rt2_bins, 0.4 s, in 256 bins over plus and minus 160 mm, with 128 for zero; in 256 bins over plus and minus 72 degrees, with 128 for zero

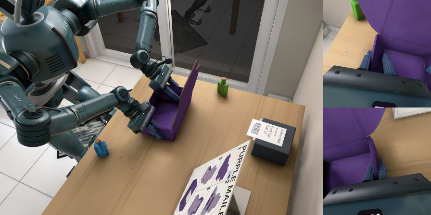R 550 -105 27, 67 1 -74, 1 -100 0, 9. L 549 94 45, 71 1 -70, 3 -100 1, 32. Base. Camera 854 -636 852, -31 59 -74, 92 38 -9

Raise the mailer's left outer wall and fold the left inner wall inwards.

0 128 128 128 128 128 128 239 128 128 128 128 128 128 183 128 128 128
